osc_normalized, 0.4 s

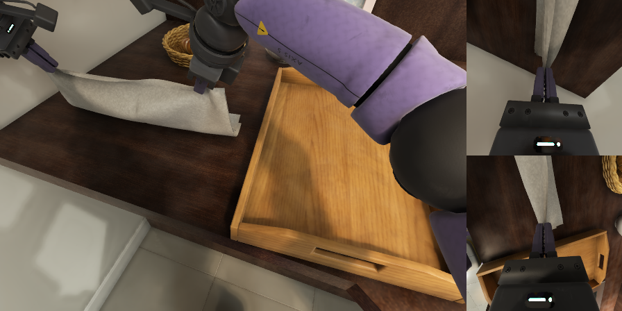R 433 192 143, 32 44 -84, 93 1 36, 2. L 408 498 136, 41 0 -91, -91 -7 -41, 2. Camera 132 31 349, 62 22 -75, 34 -94 0

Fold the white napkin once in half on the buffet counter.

[-0.272, -0.026, -0.311, 0.049, 0.221, 0.008, 0.96, -0.266, -0.045, -0.303, -0.148, 0.280, -0.048, 1.00]
